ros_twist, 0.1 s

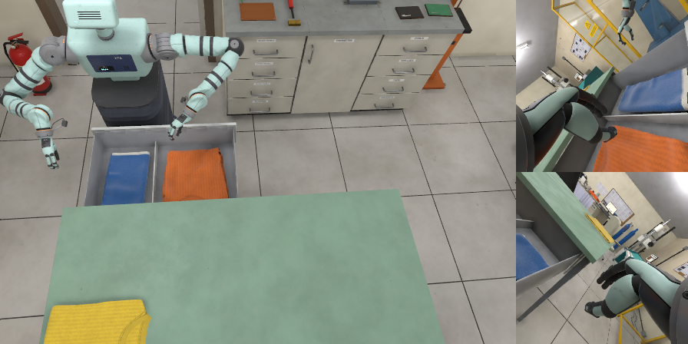R 524 -240 871, 25 3 -97, 96 10 26, 37, tips 13 15 105, 18 64 106, 3 64 106. L 398 252 851, 30 -27 -92, -68 62 -40, 27, tips 13 -21 104, 17 -59 105, 4 -61 105. Base. Camera 1409 453 2289, -48 10 -87, 9 99 6

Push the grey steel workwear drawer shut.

right_twist: {linear: {x: 0.000, y: 0.000, z: 0.000}, angular: {x: 0.00, y: 0.00, z: 0.00}}
right_gripper: {position: 0.036}
right_thumb: {thumb_x: 0.000, thumb_y: 0.000, thumb_z: 0.000}
right_index: {index_x: 0.000, index_y: 0.000, index_z: 0.000}
right_middle: {middle_x: 0.000, middle_y: 0.000, middle_z: 0.000}
left_twist: {linear: {x: -0.082, y: 0.052, z: -0.001}, angular: {x: -0.25, y: -0.32, z: 0.15}}
left_gripper: {position: 0.025}
left_thumb: {thumb_x: -0.003, thumb_y: 0.012, thumb_z: 0.006}
left_index: {index_x: 0.000, index_y: 0.000, index_z: 0.000}
left_middle: {middle_x: 0.000, middle_y: 0.000, middle_z: 0.000}
cmd_vel: {linear: {x: 0.000, y: 0.000}, angular: {z: 0.00}}
